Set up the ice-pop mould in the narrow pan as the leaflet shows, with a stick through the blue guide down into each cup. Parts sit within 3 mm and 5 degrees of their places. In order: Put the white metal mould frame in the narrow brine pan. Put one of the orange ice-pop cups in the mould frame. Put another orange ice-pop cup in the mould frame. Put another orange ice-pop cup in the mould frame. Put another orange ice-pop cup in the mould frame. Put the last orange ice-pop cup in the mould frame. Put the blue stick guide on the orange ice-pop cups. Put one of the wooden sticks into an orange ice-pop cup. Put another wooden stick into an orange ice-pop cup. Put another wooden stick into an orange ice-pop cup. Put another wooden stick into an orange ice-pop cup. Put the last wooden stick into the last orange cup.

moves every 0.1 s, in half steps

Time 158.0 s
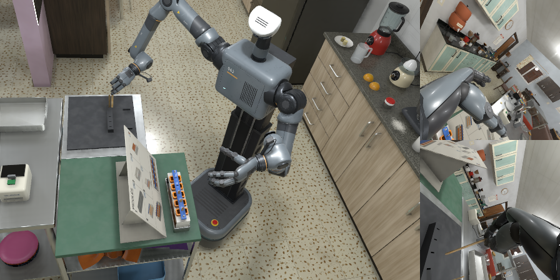C548 R438818595432569474486453413000t516541623i524553625m506544566r487541559e495715649 L550747446408516536534486593096t517513622i529394623m506393625r482393621e633808499

R576464444
R580484439499500499500
R582492435
R582494435
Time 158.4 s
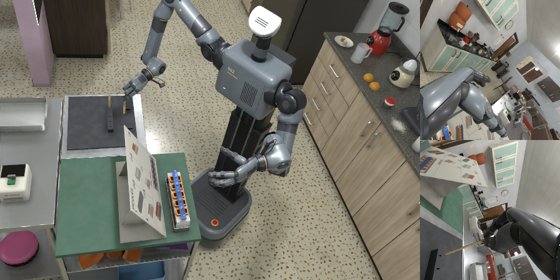C548 R455814582433569474485453413000t516541623i524553625m506544566r487542559e497709646 L550747446408516536534486593096t517513622i529394623m506393625r482393621e633808499

R582494432499502501500
R579494430
R575492425499500499500
R571494424
